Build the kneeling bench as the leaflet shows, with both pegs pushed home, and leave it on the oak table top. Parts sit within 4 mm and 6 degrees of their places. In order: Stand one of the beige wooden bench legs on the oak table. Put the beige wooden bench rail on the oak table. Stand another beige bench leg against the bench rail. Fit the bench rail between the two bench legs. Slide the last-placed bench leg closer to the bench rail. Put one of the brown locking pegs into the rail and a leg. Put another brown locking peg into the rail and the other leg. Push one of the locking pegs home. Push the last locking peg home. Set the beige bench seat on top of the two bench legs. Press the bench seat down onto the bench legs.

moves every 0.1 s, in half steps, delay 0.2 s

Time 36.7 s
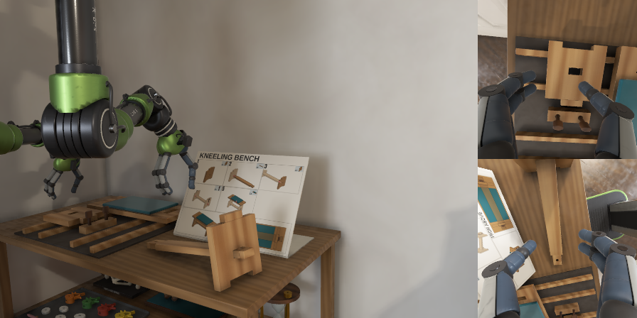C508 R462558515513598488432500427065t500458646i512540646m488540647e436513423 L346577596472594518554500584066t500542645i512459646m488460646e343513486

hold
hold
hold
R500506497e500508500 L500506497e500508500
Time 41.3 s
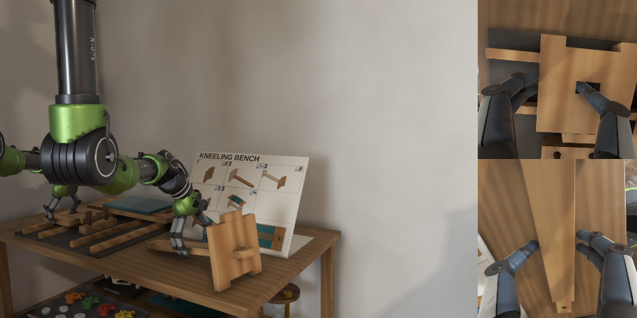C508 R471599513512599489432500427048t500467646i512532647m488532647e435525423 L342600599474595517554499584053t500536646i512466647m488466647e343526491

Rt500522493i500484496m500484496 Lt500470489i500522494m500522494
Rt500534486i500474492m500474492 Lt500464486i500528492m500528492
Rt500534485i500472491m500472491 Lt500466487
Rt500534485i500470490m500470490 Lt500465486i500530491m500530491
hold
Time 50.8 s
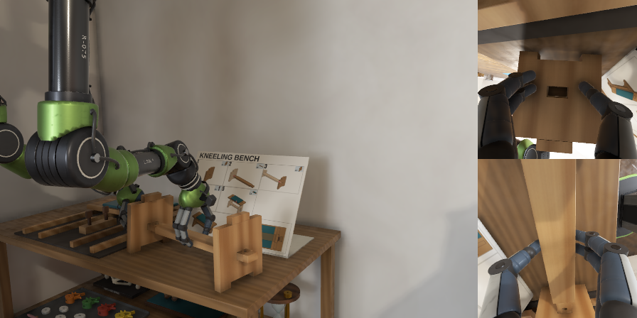C508 R472592511500600499432499426043t500470645i512531646m488531646e432525418 L428595551551564443575500567066t500542646i512459646m488459647e349525501

L525498471t500500499
L527498473
L527498473
L524498476
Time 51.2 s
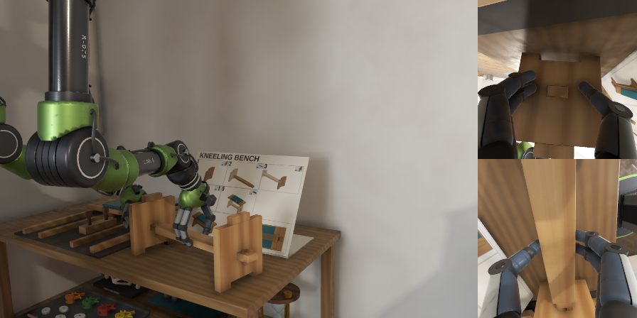C508 R472592511500600499432499426043t500470645i512530646m488530646e432525418 L432595547551564443575500566066t500542645i512459646m488459647e349525500

L519498479
L515498484
L510500487t500500501
R502498497 L509500489
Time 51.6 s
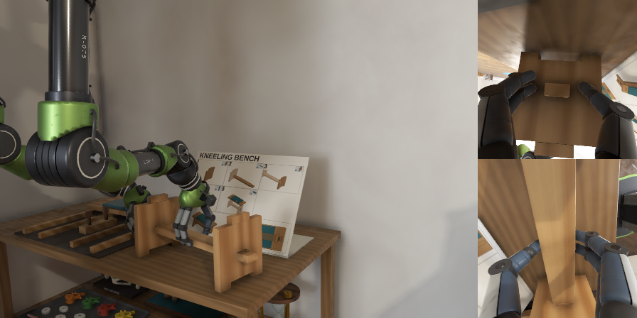C508 R472592511500600499432499427043t500470645i512530646m488530646e432525418 L436595544551564443575500566066t500542645i512459646m488459647e349525499

R504498495 L506500489
L502500494
R498500499500500500500t500525492i500476493m500477493 L498500499
Rt500509498i500492498m500492498
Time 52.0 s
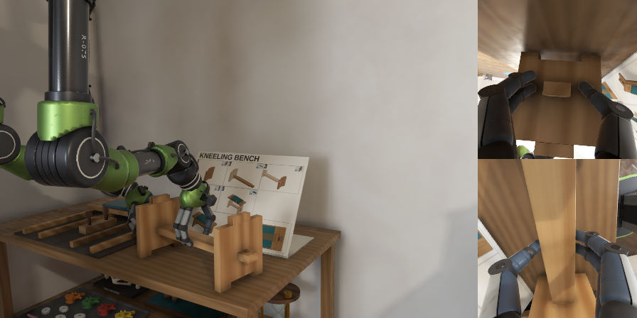C508 R473592511500600499432499427043t500470645i512530646m488530646e432525418 L438595543551564443575500567066t500542646i512459646m488459646e349525498

Rt500499500i500501500m500501500
Rt500498500i500502500m500502500
Rt500497500i500503500m500503500
Rt500497500i500504500m500504500
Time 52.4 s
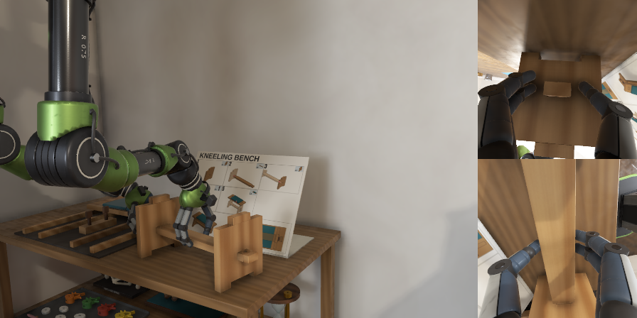C508 R473592511500600499432499427048t500467645i512533646m488533646e432525418 L437595543551564443575500567066t500542646i512459646m488459647e349525499

Rt500490500i500509500m500509500
Rt500492500i500507500m500507500
hold
hold
hold
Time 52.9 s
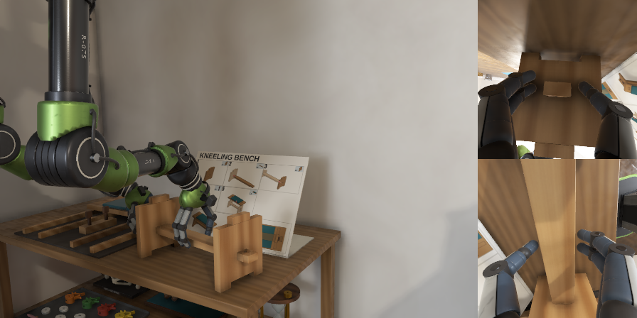C508 R473593511500600499432499427064t500459645i512540646m488540646e432525418 L437595543551564443575500567066t500542646i512459646m488459647e349525499

L496498499
L493498502
hold
hold
hold
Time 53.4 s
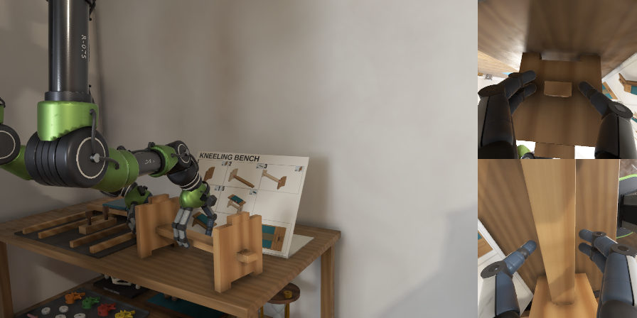C508 R473593511500600499432499427065t500458645i512541646m488541646e432525418 L437595543551564443575500567066t500542646i512459646m488459647e349525498

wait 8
R498476499 L489484511
R496448502 L477466525
R486416512502498501500 L466452552505500504500
R470398528503494502500 L460448576511500506500
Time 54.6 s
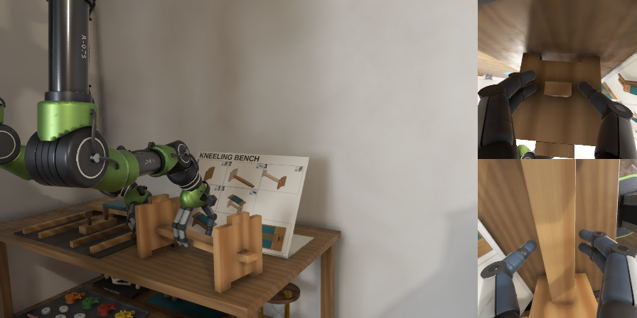C508 R473591511500600499432499427065t500458645i512541646m488541646e432525418 L436594544551564443575500567066t500542646i512459646m488459647e349525498

R446390549503490505500 L448456602517498511500
R425392569505486507500t500505500i500496500m500496500 L434470619523498513500t500496500i500504500m500504500
R407404585507482508500t500512500i500488500m500488500 L416480622528498517500t500488500i500512500m500512500
R394418595508480509500t500512500i500488500m500488500 L401486618528498520500t500488500i500512500m500512500
